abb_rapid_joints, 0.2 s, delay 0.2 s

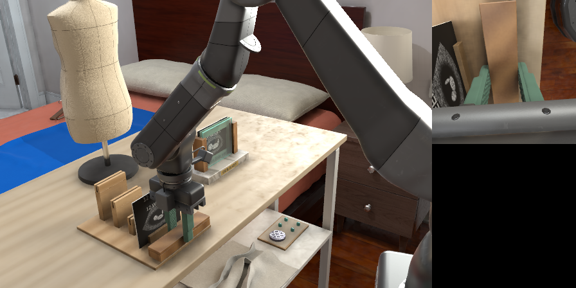R joints 5 52 86 0 42 -78, 564 -110 815, 0 0 -100, -96 30 0, 33. Torso joints 454. Camera 202 594 1374, 33 -85 -42, -94 -34 -4
MoveAbsJ [5.1,51.6,86.4,0.1,41.9,-78.0], vmax, fine, tool0;
g_MoveTo 33.2;
Set_torso [454.5];

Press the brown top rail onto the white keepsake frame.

MoveAbsJ [12.0,47.0,85.9,0.1,47.1,-84.9], vmax, fine, tool0;
g_MoveTo 0.0;
